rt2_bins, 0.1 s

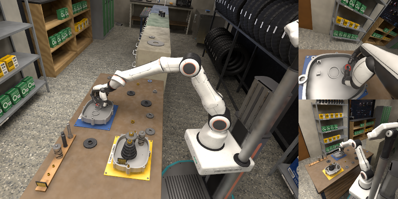R 751 -316 57, 16 8 -98, 66 -75 5, 15, tips 24 41 155, 25 90 157, 9 64 89, -15 60 80, -31 59 72. Base. Camera 632 722 839, -18 -80 -57, -98 14 10

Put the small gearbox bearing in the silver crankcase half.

0 128 128 126 130 129 128 255 128 128 128 128 128 128 128 128 128 128 128 128 128 128 128 128 128 128
